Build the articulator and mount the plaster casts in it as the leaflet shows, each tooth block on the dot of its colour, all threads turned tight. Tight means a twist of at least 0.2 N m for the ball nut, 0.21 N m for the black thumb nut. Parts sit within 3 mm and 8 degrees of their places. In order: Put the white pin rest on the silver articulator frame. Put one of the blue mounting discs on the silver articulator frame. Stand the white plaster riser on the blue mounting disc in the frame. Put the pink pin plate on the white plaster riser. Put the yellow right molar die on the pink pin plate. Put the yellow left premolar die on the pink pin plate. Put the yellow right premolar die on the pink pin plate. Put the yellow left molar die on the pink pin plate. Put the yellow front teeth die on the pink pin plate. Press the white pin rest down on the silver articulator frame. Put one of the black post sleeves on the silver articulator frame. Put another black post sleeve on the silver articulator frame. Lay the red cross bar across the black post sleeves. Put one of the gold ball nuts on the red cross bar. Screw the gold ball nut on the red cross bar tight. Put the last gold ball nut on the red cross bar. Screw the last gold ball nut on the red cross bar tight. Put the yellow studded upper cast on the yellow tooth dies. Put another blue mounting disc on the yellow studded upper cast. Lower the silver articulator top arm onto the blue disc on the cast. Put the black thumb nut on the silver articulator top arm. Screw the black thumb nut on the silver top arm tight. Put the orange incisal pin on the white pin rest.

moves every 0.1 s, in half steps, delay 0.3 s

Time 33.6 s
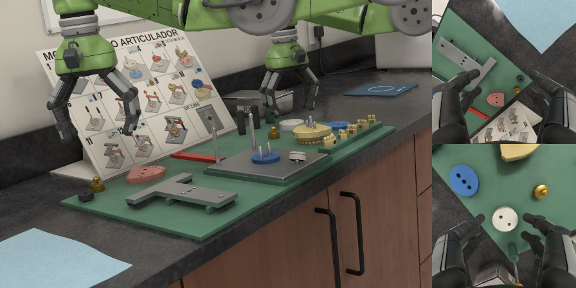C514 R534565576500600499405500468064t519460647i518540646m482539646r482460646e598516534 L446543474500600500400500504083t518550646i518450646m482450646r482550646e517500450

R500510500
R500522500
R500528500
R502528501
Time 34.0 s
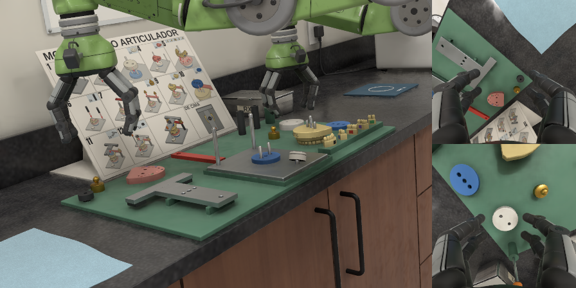C514 R534566576500600500405500468064t519460647i518540646m482539646r482460646e598516534 L446543474500600500400500504083t518550646i518450646m482450646r482550646e517500450

R503526499
R503522499
R503512499
hold
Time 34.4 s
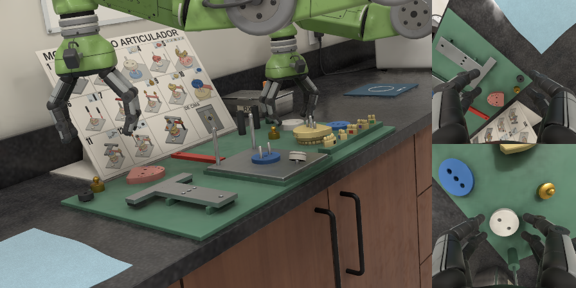C514 R534572576500600500405500468064t519460647i518540646m482539646r482460646e598518533 L446543474500600500400500504083t518550646i518450646m482450646r482550646e517500450

hold
Rt500503500i500497500m500497500r500503500
Rt500505500i500495500m500495500r500505500
Rt500505500
Rt500505500i500495500m500495500r500505500
Rt500505500i500495500m500495500r500505500
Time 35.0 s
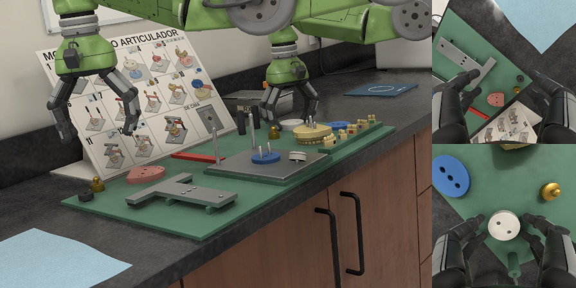C514 R534573576500600500405500468063t519460647i518540646m482539646r482460646e598518533 L446543474500600500400500504083t518550646i518450646m482450646r482550646e517500450

Rt500505500i500495500m500495500
Rt500505500i500495500m500495500r500505500
Rt500505500i500495500m500495500r500504500
Rt500500499i500500501m500501500r500504500
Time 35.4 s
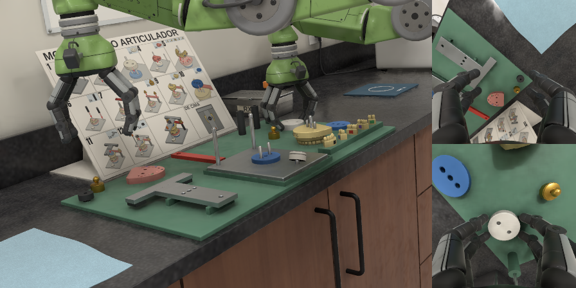C514 R534573576500600500405500468049t519468647i518533646m482532646r482467646e598518533 L446543474500600500400500504083t518550646i518450646m482450646r482550646e517500450

Rt500502499i500497500m500497500r500502500
Rt500506498i500492498m500492498r500507498
Rt500510498i500486497m500486497r500511498
Rt500511498i500486496m500485496r500513497
hold
Rm500487497
hold
